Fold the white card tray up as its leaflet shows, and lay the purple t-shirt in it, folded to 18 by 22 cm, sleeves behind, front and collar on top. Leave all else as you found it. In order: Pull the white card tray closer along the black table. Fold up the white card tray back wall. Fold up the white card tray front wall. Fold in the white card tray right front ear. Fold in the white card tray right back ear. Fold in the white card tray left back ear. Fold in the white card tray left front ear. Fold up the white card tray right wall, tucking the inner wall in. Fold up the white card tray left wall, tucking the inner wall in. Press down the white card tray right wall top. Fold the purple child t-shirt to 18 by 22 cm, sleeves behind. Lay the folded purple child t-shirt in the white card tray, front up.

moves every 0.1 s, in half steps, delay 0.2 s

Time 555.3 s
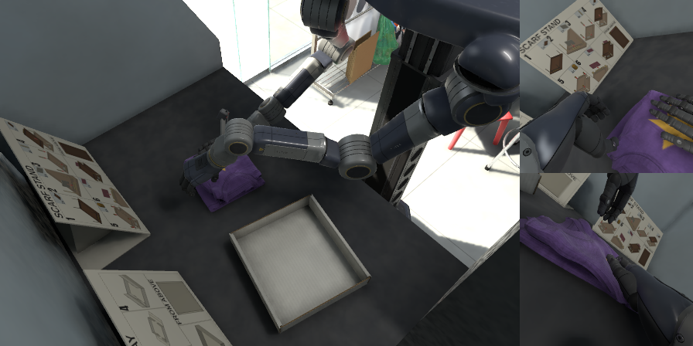C555 R460757442464591479421458455030t555604574i527644596m504655601r482645597l460623585e553701519 L450725406498599512598500517044t515483624i521423625m504424625r488423621l472422609e551697402

Ri500497503
Ri500499501
Rt501499501r500498503
Ri500499500
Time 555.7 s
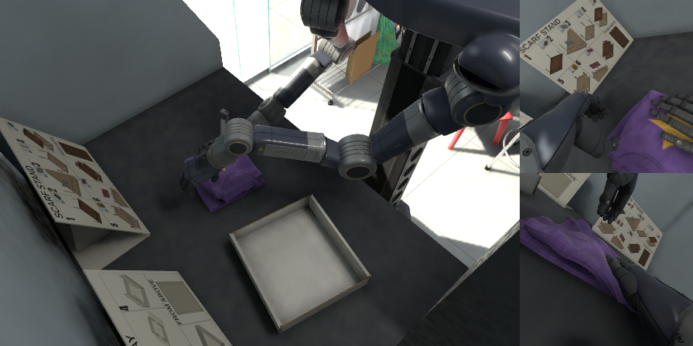C555 R460757442464591478421458455030t556604575i527644597m504654601r483645597l460623585e553701519 L450725406498599512598500517044t515483624i521423625m504424625r488423621l472422609e551697402

Ri500499500m500495505
Ri501499499
Ri501499499 Lm500499500r500499500l500499500
R504502502i501500497 Lt500504500i500496500m500496500r500496500l500496500
R502482502i501501496m500496505r501498502 L500500500502502498500m500496500l500496500
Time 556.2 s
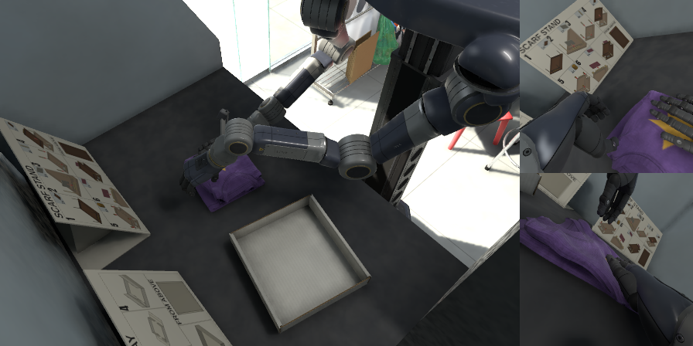C555 R460757442464591478421458455029t555604575i527643597m504653602r482645598l460623585e553701518 L450725406498599512598500517044t515483624i521423625m504424625r488423621l472422609e551697402

R494466500506498494500i500501495 L500500500502504498500
R486456501504494492500t501500500i499500500r500500499 L500500500502504498500
R480456499504490490500t500501499i499499502m500501499r500502498 L502500500502504498500
R474458495503486486500t499501499i500498504m500503496 L502498500502504498500
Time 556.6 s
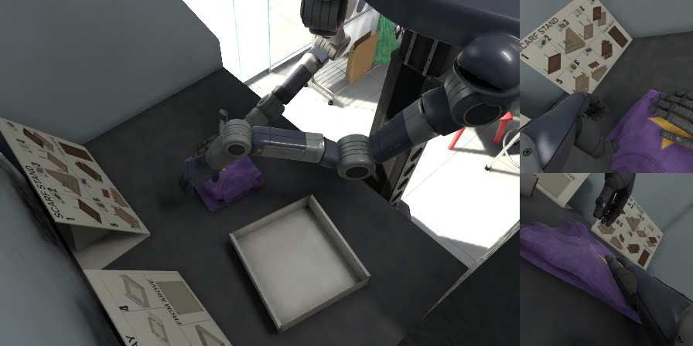C555 R460753443466592480420461454029t556603576i528644594m505650606r483643600l460623585e548699523 L450725406499599513599499516051t515486624i521420625m504420625r488420621l472418609e551697402

R468460493503484484500i500498504m500503496 L502500500502504498500
R464460491503484482500i500499502m500502497 L502500500502504498500
R464462491503484482500i500501500 L502500500502504498500
R466462489503484484500e380402509 L502500502504504498500
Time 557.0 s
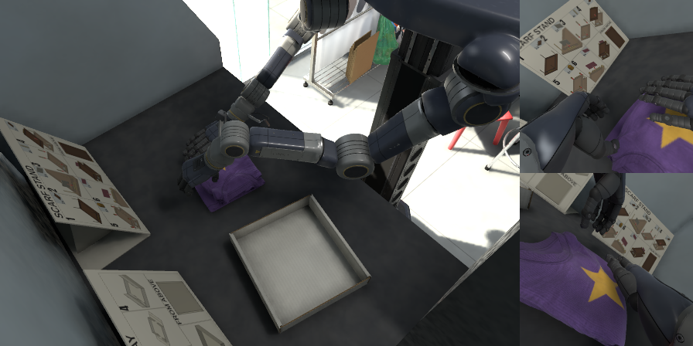C555 R454745442478596480422471445028t556604575i527643597m505652603r483645598l460623585e523689534 L450725407501599514599497513052t515487624i521420625m504420625r488419621l472418609e550696402

R466462489503484484500e414428495 L502500502
R468466489505484482500e451472486 L502500500502502498500
R471466487505482482500i500501499e467498479 L502500500502504498500
R471464483505480480500e463504471 L500498500502504498500
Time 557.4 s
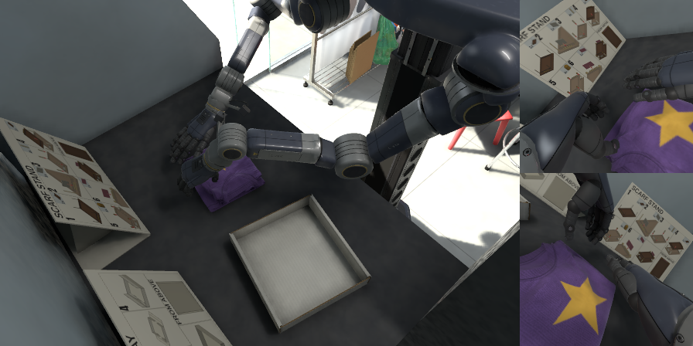C555 R446737441494598482426483435029t556604575i527644597m505653602r483645598l460623585e498670537 L449726407503599516599495510052t515487624i521420625m504420625r488419621l472418609e549695401

R475468483505482482500i500501499e461506468
R488480488504490490500i500501499e477504479
R500492496
R504498500498500500500
